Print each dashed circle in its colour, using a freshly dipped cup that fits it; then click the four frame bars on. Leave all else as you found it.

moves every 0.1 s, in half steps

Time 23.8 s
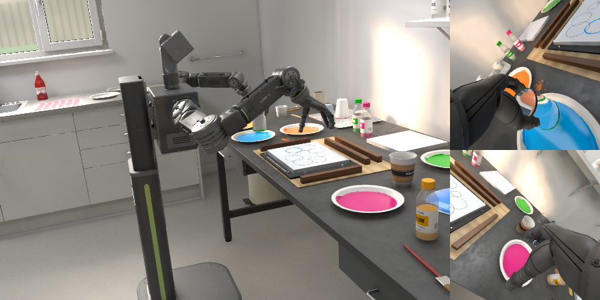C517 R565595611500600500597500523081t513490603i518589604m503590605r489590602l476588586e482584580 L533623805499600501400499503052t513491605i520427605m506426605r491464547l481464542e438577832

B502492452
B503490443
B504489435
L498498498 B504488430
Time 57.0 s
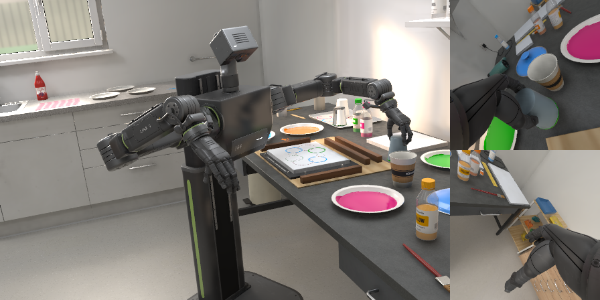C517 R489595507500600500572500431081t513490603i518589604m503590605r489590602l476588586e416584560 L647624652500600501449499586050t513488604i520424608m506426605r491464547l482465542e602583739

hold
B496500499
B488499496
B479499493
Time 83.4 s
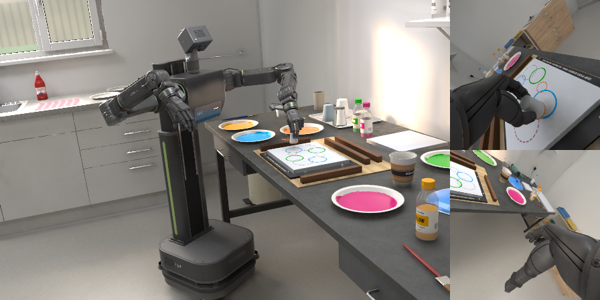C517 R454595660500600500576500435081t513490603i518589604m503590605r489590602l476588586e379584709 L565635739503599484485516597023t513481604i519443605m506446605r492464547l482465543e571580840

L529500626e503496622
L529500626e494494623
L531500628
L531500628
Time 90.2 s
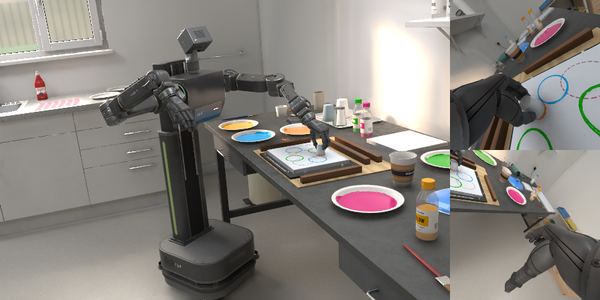C517 R454595660500600500576500435081t513490603i518589604m503590605r489590602l476588586e379584709 L587640705511599488437516576023t512481604i519444606m505446605r492464547l482465543e555588802

L511460538500488500500
L519460565500484500500
L528468595499482501500e549462579
L536476614499480501500
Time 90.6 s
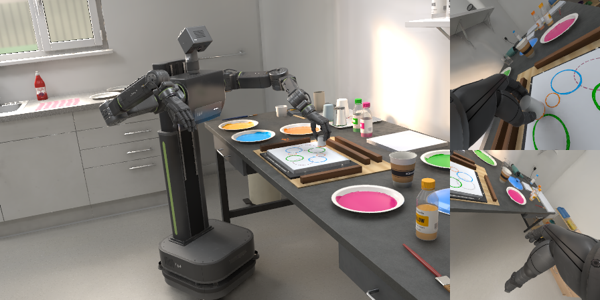C517 R454595660500600500576500435081t513490603i518589604m503590605r489590602l476588586e379584709 L591634716512599489430516570023t512481604i519444606m505446605r492464547l482465543e561583811

L540482626500478500500
L540486629501478501500
L540486629501478501500
L539486628501478501500e523482604
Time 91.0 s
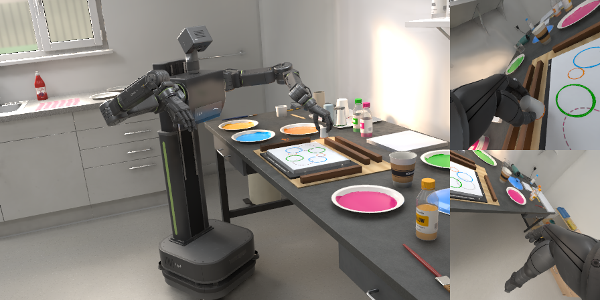C517 R454595660500600500576500435081t513490603i518589604m503590605r489590602l476588586e379584709 L598631738513599490422517560023t512481604i519444606m505446605r492464547l482465543e569579830

L540484629501478501500
L541484629501478501500
L540484629501478501500
L540486629501478501500
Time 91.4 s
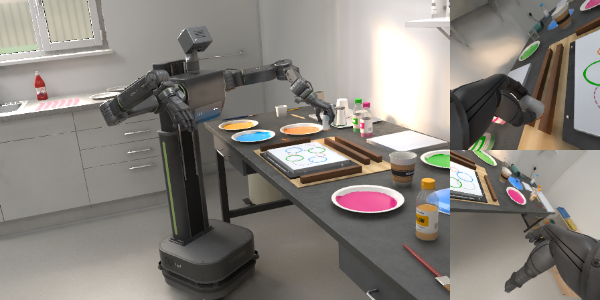C517 R454595660500600500576500435081t513490603i518589604m503590605r489590602l476588586e379584709 L606629760514599492414516549023t512481604i519444606m505446605r492464547l482465543e571577849

L540486629501478501500e493496598
L542486628500478500500e487496595
L540486629500478500500
L540484629501478501500
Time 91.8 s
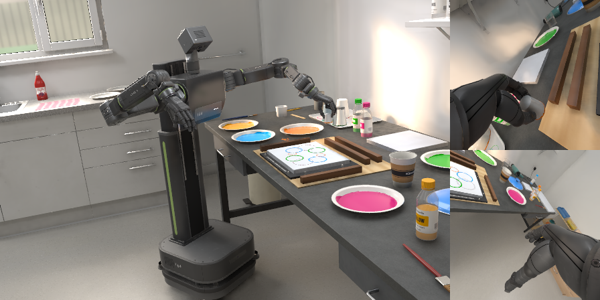C517 R454595660500600500576500435081t513490603i518589604m503590605r489590602l476588586e379584709 L613626783515599494409516537023t512481604i519444606m505446605r492464547l482465543e569577867

L542484628501478501500
L540484626501478501500
L540486626501478499500
L539486625501478499500
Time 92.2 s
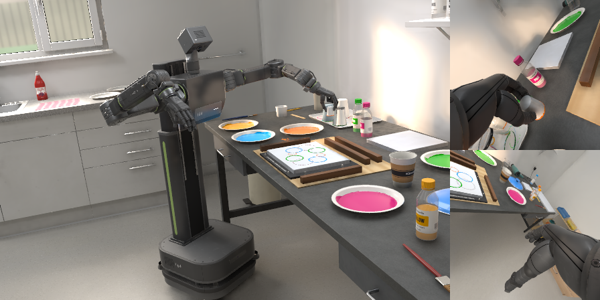C517 R454595660500600500576500435081t513490603i518589604m503590605r489590602l476588586e379584709 L620624805516599496404516525023t512481604i519444606m505446605r492464547l482465543e564579882

L540484626501478499500
L540484626500478500500
L540486626500478500500
L538488626500476500500
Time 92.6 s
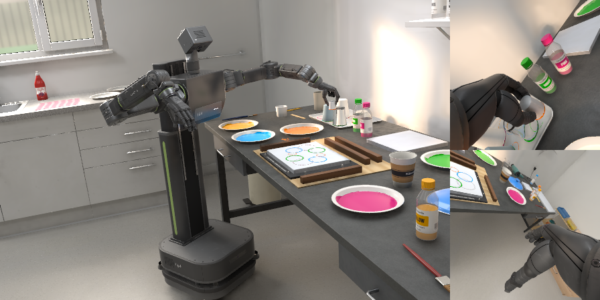C517 R454595660500600500576500435081t513490603i518589604m503590605r489590602l476588586e379584709 L628621827516599498402516512023t512481604i519444606m505446605r492464547l482465543e557582894

L539488625501476501500
L539490625501476501500
L540492626501478499500
L539492628501478499500
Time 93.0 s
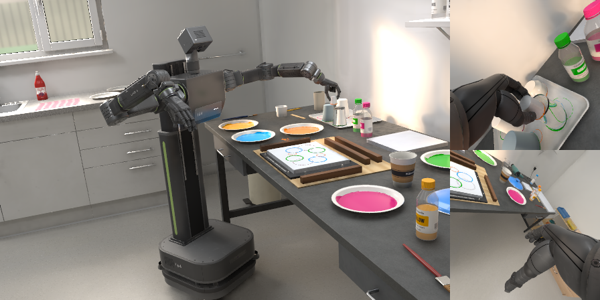C517 R454595660500600500576500435081t513490603i518589604m503590605r489590602l476588586e379584709 L635620849516599500401516498023t512481604i519444606m505446605r492464547l482465543e551584901

L539492628501478499500
L540492626501476499500
L539496625501476499500
L539496625500476500500
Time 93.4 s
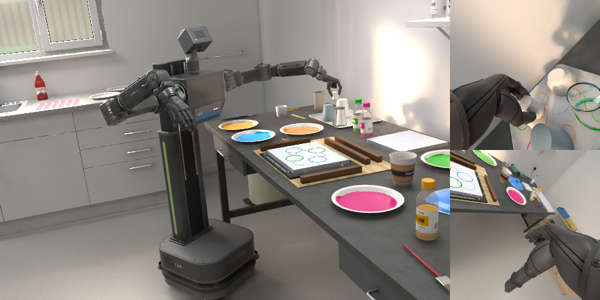C517 R454595660500600500576500435081t513490603i518589604m503590605r489590602l476588586e379584709 L642619872515599503403516484023t512481604i519444606m505446605r492464547l482465543e548586905

L539496625500476500500
L540498626501476499500
L539504625501478499500
L537516621501478499500
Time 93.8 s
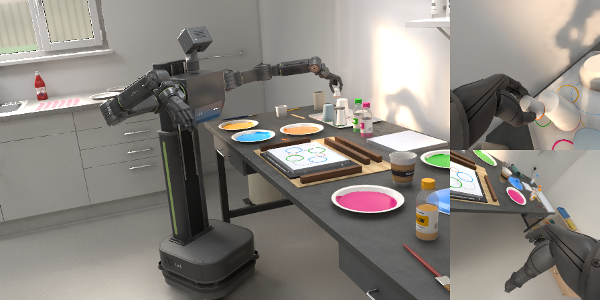C517 R454595660500600500576500435081t513490603i518589604m503590605r489590602l476588586e379584709 L650619894514599505406515471023t512481604i519444606m505446605r492464547l482465543e548585905

L534540607501480499500
L529568588501484499500
L520596566501488499500
L514610543501492499500t502487497m501504499
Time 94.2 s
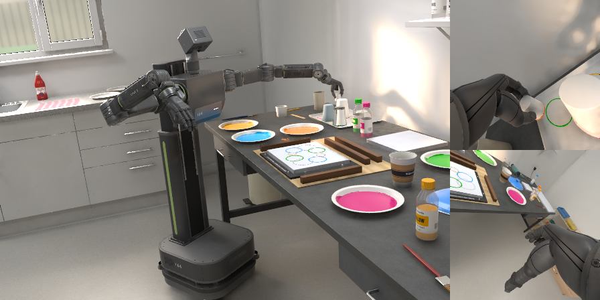C517 R454595660500600500576500435081t513490603i518589604m503590605r489590602l476588586e379584709 L655632909514599506409515462023t512481604i519444606m505446605r492464547l482465543e551586901

L505606524e523512475
Re499498501 L502590510501498499500e521508475
L499564501e516504483
L497540500
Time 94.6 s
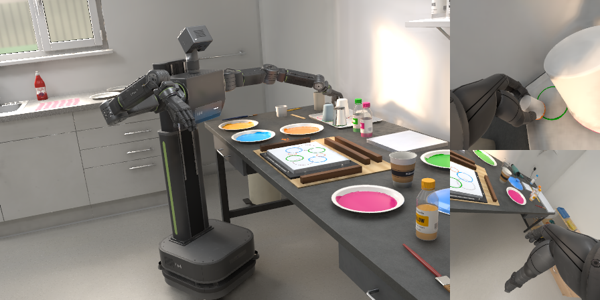C517 R455595660500600500576500435081t513490603i518589604m503590605r489590602l476588586e379584709 L655647911514599507409516461023t513481605i519444606m506446606r492464547l482465543e555588897

L497520500
hold
hold
hold
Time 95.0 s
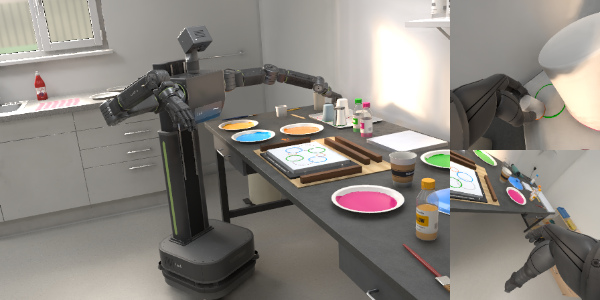C517 R454595660500600500576500435081t513490603i518589604m503590605r489590602l476588586e379584709 L655649911514599507409516461023t513481604i519444606m506445606r492464547l482465543e556588896

hold
L500500500t501494499i499504499m500502499
Lt501500500i500501500m500501500
Lt500501500i500499500m500499500
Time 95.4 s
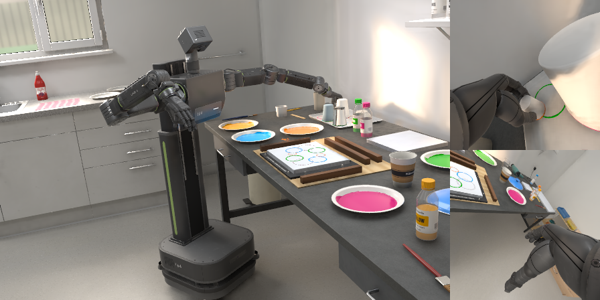C517 R454595660500600500576500435081t513490603i518589604m503590605r489590602l476588586e379584709 L655649911514599507409516461025t513482605i519443606m506445606r492464547l482465543e556588896

L500498500t500501500i500498500m500498500
L499488501t500501500i500498500m500497500
L499472499500504500500t500502500i500497500m500497500
L497446489500510500500t500508500i500492500m500490500r500500501l500500501
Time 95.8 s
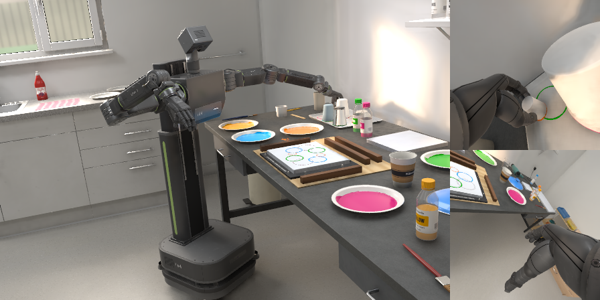C517 R455595660500600500576500435081t513490603i518589604m503590605r489590602l476588586e379584709 L655646911514599507409516462031t513484605i519440606m506442606r492464547l482465543e555588897

L494426475499516501500t500512500i500487500m500485500r500502505l500501505
L493414452497522506500t500516500i500484500m500482500
L491412434495526511500t500517500i500483500m499483500r500501503l500501502
L491416417496532516500t500513499i500487499m499486499r500500502l500500501
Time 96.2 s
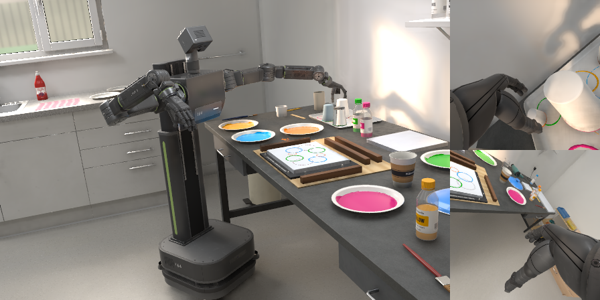C517 R454595660500600500576500435081t513490603i518589604m503590605r489590602l476588586e379584709 L654632902511599503404511474071t512503605i520419606m506420606r492466552l482467547e552585900

L490424411495534517500t500506499l500500501
L490440414496534516500r500500502
L492458427498532514500m500499500r500500502l500500501
L497482451499524510500
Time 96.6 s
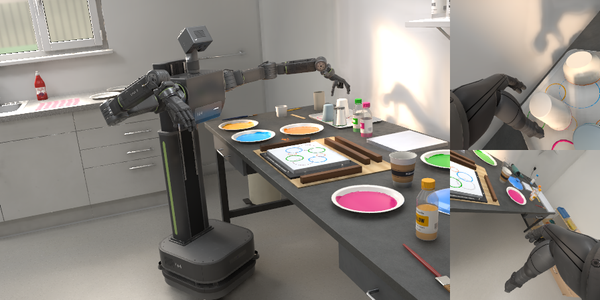C517 R454595660500600500576500435081t513490603i518589604m503590605r489590602l476588586e379584709 L653622887502600501400502494079t512506604i520415605m505414605r492466554l481466549e554583898

L503504473499516504500r500500502l501500501
L510518493r500500501l501501501
L513524504
L510516507500500500500
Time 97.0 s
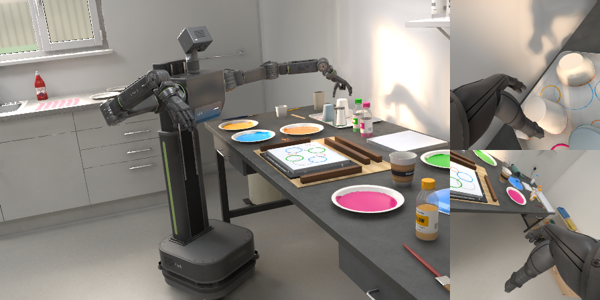C517 R454595660500600500576500435081t513490603i518589604m503590605r489590602l476588586e379584709 L655625885500600500400500499079t512506604i520415605m505414605r492466555l482467550e557582895

L503508506
hold
hold
hold
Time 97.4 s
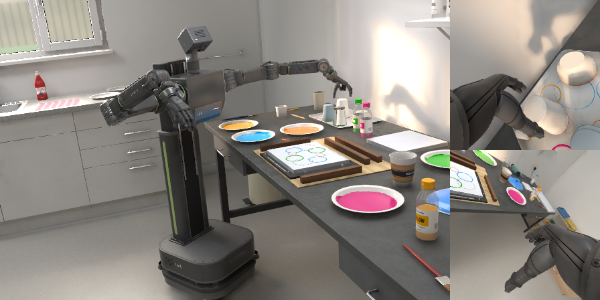C517 R454595660500600500576500435081t513490603i518589604m503590605r489590602l476588586e379584709 L655626886500600500400500499079t512506604i520415605m505414605r492466555l482467550e557583894

hold
L497498500
L496498499
hold
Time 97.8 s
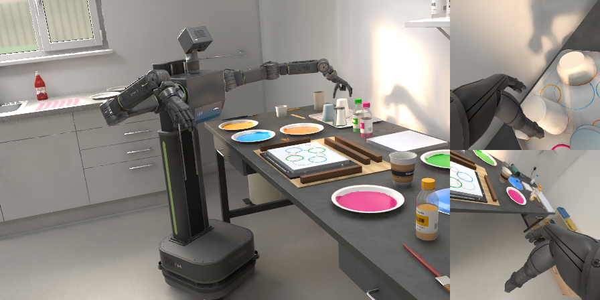C517 R454595660500600500576500435081t513490603i518589604m503590605r489590602l476588586e379584709 L655626886500600500400500499079t512506604i520415605m505414605r492466555l482467550e557583894

hold
hold
L497512500t500496500i500504500m500503500
L496526502t500494500i500506500m500505500
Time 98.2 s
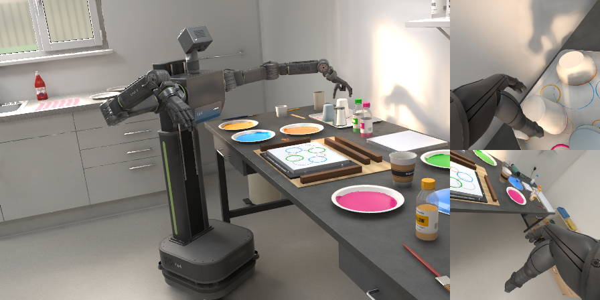C517 R454595660500600500576500435081t513490603i518589604m503590605r489590602l476588586e379584709 L655627885500600500400500499075t513504604i519418605m505416605r492466555l482467550e557583894

L496538502t500494500i500506500m500505500
L497542503t500494500i500506500m500505500
L499534501t500494500i500506500m500505500
L499522501t500493500i500506500m500505500
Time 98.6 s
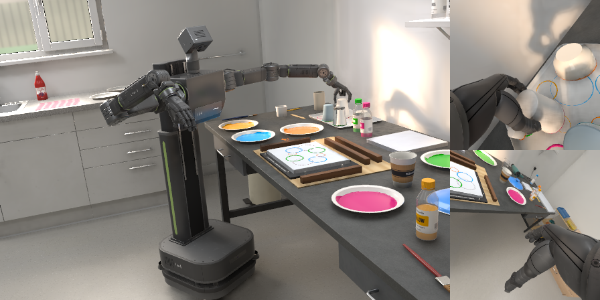C517 R454595660500600500576500435081t513490603i518589604m503590605r489590602l476588586e379584709 L655634886500600500400500499060t513496604i519426605m505423605r492466555l482467550e557584894

L497510500t500494500i500506500m500505500
Lt500499500i500501500m500505500
Lm500505500
Lt500498500i500501500m501500500
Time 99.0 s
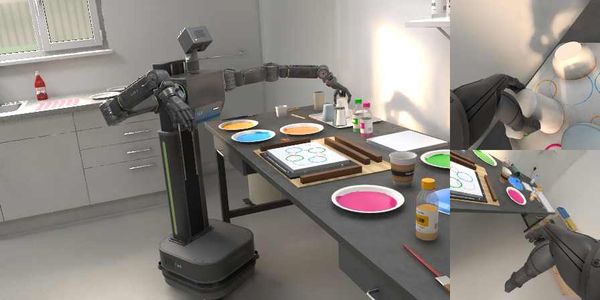C517 R454595660500600500576500435081t513490603i518589604m503590605r489590602l476588586e379584709 L655635886500600500400500499057t512496604i520426605m505427605r492466555l482467550e557585894

Lt500490500i500505500m500502500r500500499
Lt501482499i500508500m500506499r500500497l500500498
Lt501478498i499511500m500509499
L499496501l501500498
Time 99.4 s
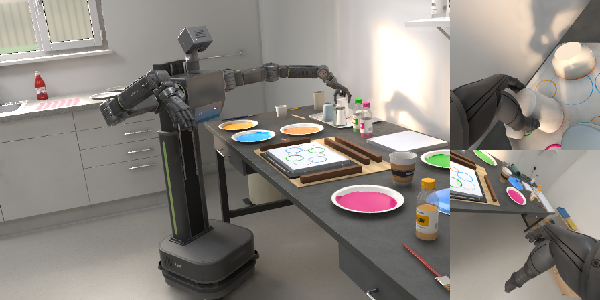C517 R454595660500600500576500435081t513490603i518589604m503590605r489590602l476588586e379584709 L655635886500600500400500499053t512493604i520427605m505427605r492466553l482467548e557585894

L499484501500502500500i499513500m500510499r500500498l501499498
L499466501r500500498
L499434499500504500500i499512499r500500498l500500498
L496408496500506500500
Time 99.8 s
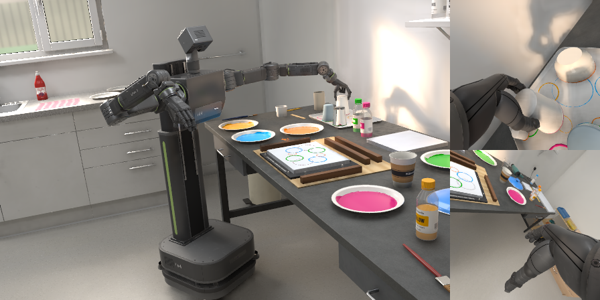C517 R455595660500600500576500435081t513490603i518589604m503590605r489590602l476588586e379584709 L655627886500600500400500501053t512493604i520428605m505428605r492466551l483467546e557584894

L491392489t502479497r500500498l500500498e501472496
L487390476e500470497
L475408451500506500500
L462432426500512500500t502479498r500499498l500499499
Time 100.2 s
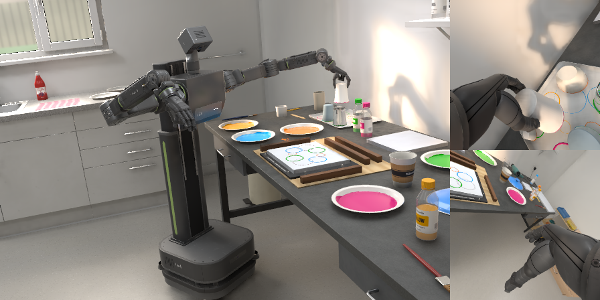C517 R454595660500600500576500435081t513490603i518589604m503590605r489590602l476588586e379584709 L652610880500600500400500504053t513493604i520428605m505428605r492466549l482467544e557579895

L452460402500520500500
L446478388500524500500
L443490380499526501500
L441496379499528501500r499499499l500499499
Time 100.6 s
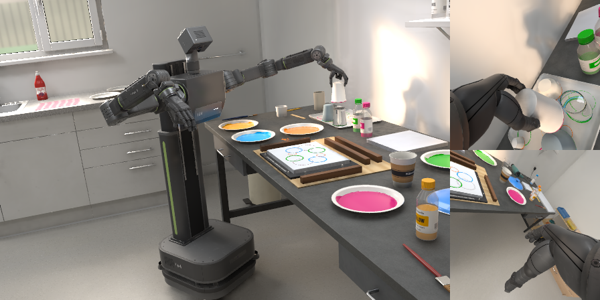C517 R454595660500600500576500435081t513490603i518589604m503590605r489590602l476588586e379584709 L643606861501600501402500518053t513493605i520428605m505428605r492465548l482466543e555580897

L441498379499528501500
L441500379499528501500
L440502377499528501500
L440502377499528501500e516486477
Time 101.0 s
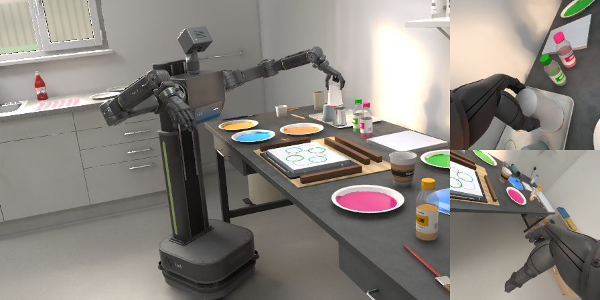C517 R454595660500600500576500435081t513490603i518589604m503590605r489590602l476588586e379584709 L633606839501600501406500534053t513493605i520428605m505428605r491465547l482465543e556580896

L440504377499528501500e518480473
L440508377499528501500
L441512379499528501500
L441514379499528501500
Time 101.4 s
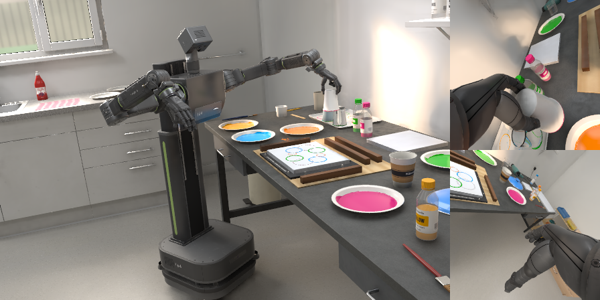C517 R454595660500600500576500435081t513490603i518589604m503590605r489590602l476588586e379584709 L623607818501600501413500549053t513493605i520428605m505428605r491465547l482465543e559576891

L441512379499528501500
L441514379499528501500e527480443
L441512379499528501500e526478437
L441512381499526501500e526480431
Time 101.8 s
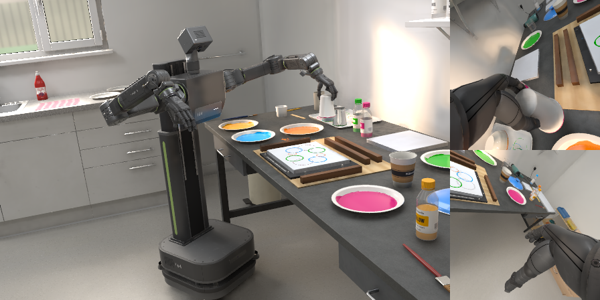C517 R454595660500600500576500435081t513490603i518589604m503590605r489590602l476588586e379584709 L613609796500600501422500563053t513493605i520428605m505428605r491465547l482465543e564573881

L441512381497526500500e525482427
L441514381497526500500e523484420
L441512381497528500500
L441512381499528501500
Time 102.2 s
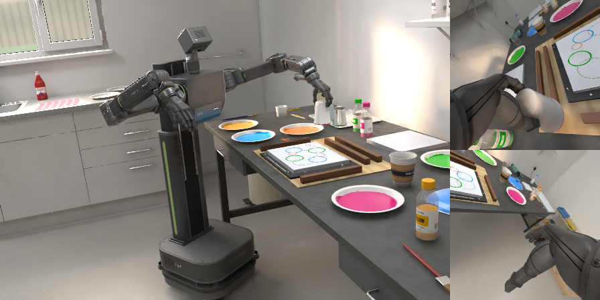C517 R454595660500600500576500435081t513490603i518589604m503590605r489590602l476588586e379584709 L603612775500600500434500575053t513493605i520428605m505428605r491465547l482465543e568570867

L444512381500528500500
L444512381500526500500e508494401
L443512383497526500500e504496397
L443512383497526500500e498500394
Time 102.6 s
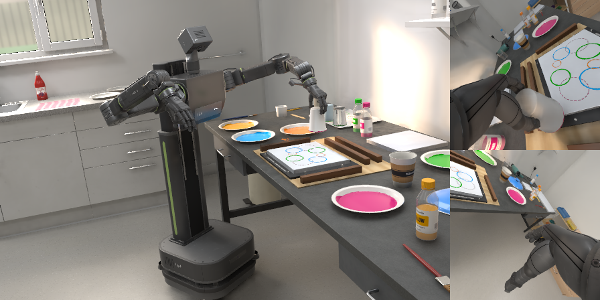C517 R454595660500600500576500435081t513490603i518589604m503590605r489590602l476588586e379584709 L593614753500600501447499585053t513493605i520428605m505428605r491465547l482465543e570569850

L443512383497526500500e493504391
L444512381499526499500
L444512381499528499500
L443510383499528499500
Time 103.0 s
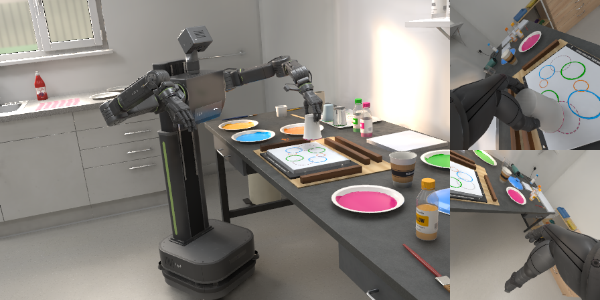C517 R454595660500600500576500435081t513490603i518589604m503590605r489590602l476588586e379584709 L583617732500600501462499592053t513493605i520428605m505428605r491465547l482465543e568570831

L446512388497526500500
L452514400497522500500e460520399
L464516425497516500500
L476518453499510499500
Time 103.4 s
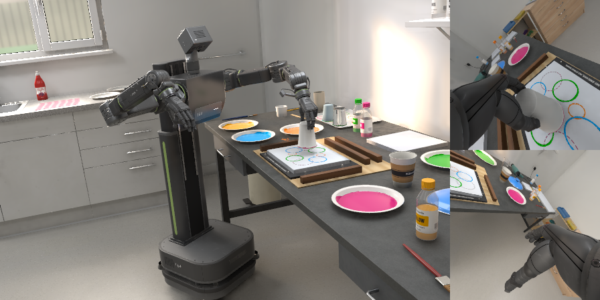C517 R454595660500600500576500435081t513490603i518589604m503590605r489590602l476588586e379584709 L575620715500600501474499597053t513493605i520428605m505428605r491465547l482465543e561574813

L489512479499506499500
L497506494
L501500501
hold
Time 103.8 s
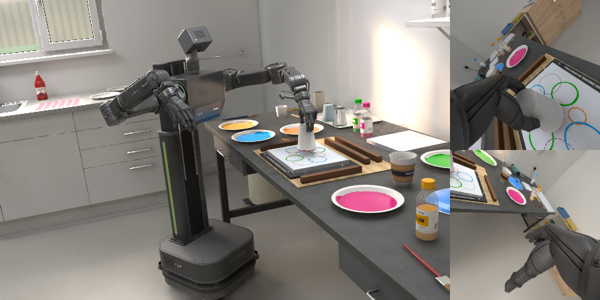C517 R454595660500600500576500435081t513490603i518589604m503590605r489590602l476588586e379584709 L574621713500600500476500597053t513493605i520428605m505428605r491465547l482465543e560575810

hold
hold
hold
L500498506
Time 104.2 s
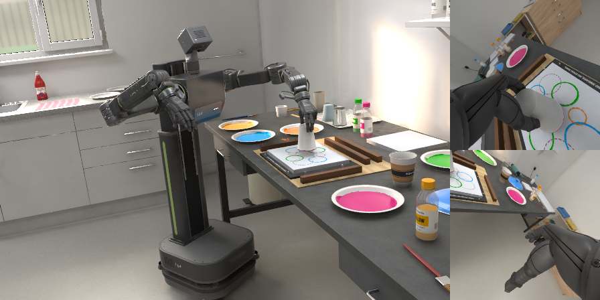C517 R454595660500600500576500435081t513490603i518589604m503590605r489590602l476588586e379584709 L574621713500600500476500597053t513493605i520428605m505428605r491465547l482465543e560575810

Lt500479497r500499500
hold
L502498504
hold
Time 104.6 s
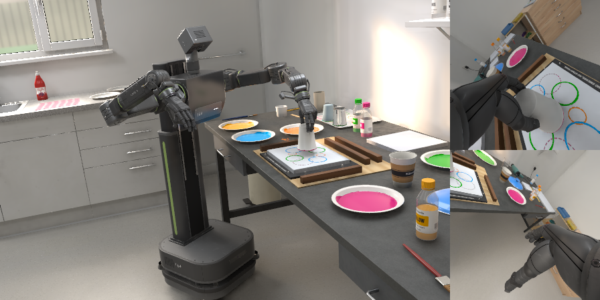C517 R454595660500600500576500435081t513490603i518589604m503590605r489590602l476588586e379584709 L574621713500600500476500597053t512493604i520428605m505428605r491464547l482465543e560575810

hold
hold
B502497501
B506492502
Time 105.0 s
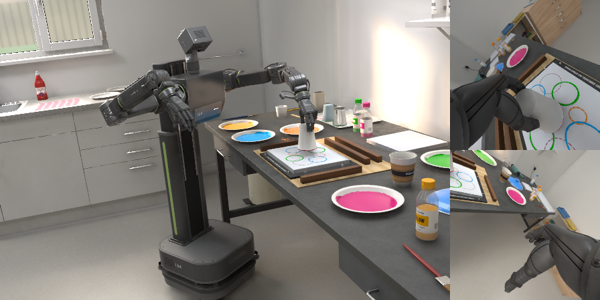C517 R454595659500600500576500435081t513490603i518589604m503590605r489590602l476588586e379584708 L575621713500600500475500597053t512493604i520428605m505428605r491464547l482465543e560575810

B511485504
Lt502479498 B516479505
B520473507
B524469508
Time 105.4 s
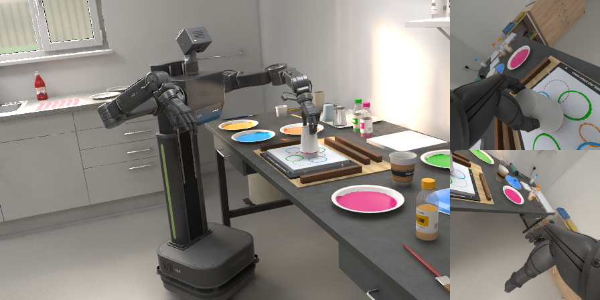C517 R457595647500600500577500436081t513490603i518589604m503590605r489590602l476588586e380584696 L576621702500600500474500596053t512493605i520428605m505428605r491464547l482465543e559575801

B528464510
B532459511
B535455512
B537452512
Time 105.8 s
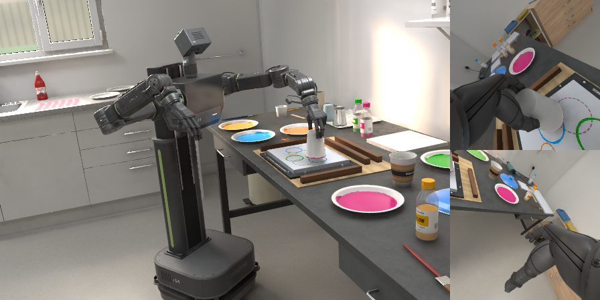C517 R462595624500600500579500439081t513490603i518589604m503590605r489590602l476588586e383584672 L579621683500600500470500596053t512493605i520428605m505428605r491464547l482465543e559575782

B539449513
B541447514
B542445515
B543444515
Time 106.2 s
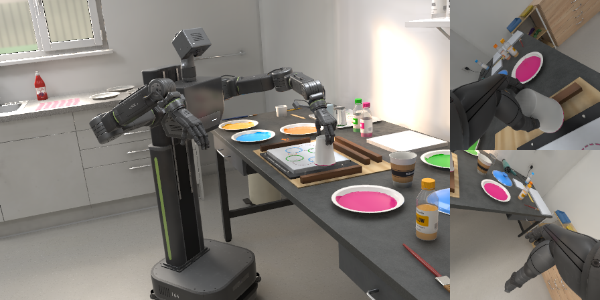C517 R469595595500600500582500442081t513490603i518589604m503590605r489590602l476588586e388584641 L583621660500600500466500594053t512493605i520428605m505428605r491464547l482465543e559575758

B544443515
Lt503479497 B544444514
B543445514
B542446514
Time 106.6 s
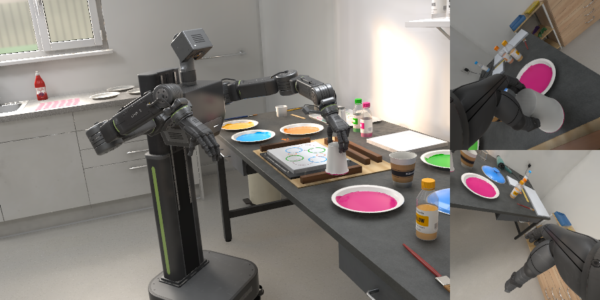C517 R477595565500600500584500446081t513490603i518589604m503590605r489590602l476588586e395584607 L589621634500600500462500593053t513493605i520428605m505428605r491464547l482465543e561575732

B540448514
L498498504 B538451513
B535455512
B532458511
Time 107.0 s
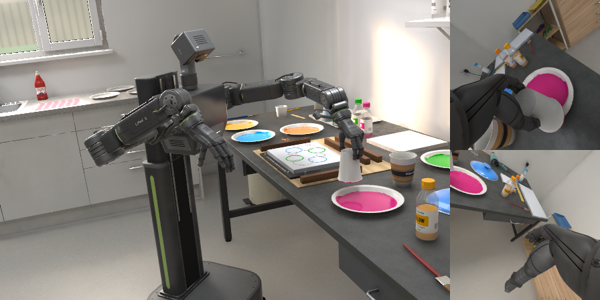C517 R486595540500600500586500449081t513490603i518589604m503590605r489590602l476588586e402584578 L595621614500600500459500591053t514493604i520428605m505428605r491464547l482465543e563575710

B528462510
B525467508
Lt500479498 B521473507
B517478506
